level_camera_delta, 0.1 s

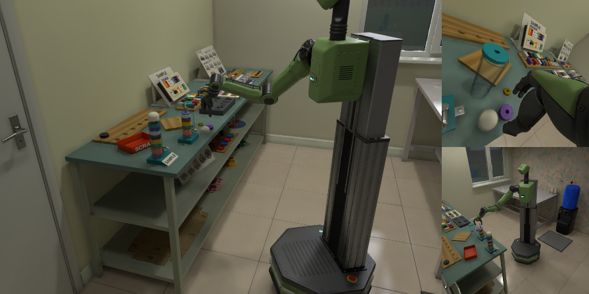R -88 629 1839, 0 100 0, -40 0 92, 66, tips 15 6 125, 24 87 125, 7 87 126, -10 40 64. Base. Camera 741, -1 42 91, 100 2 0

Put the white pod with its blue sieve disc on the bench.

R492456473499491499501t500500500i500500500m500500500r500500501 B500500500
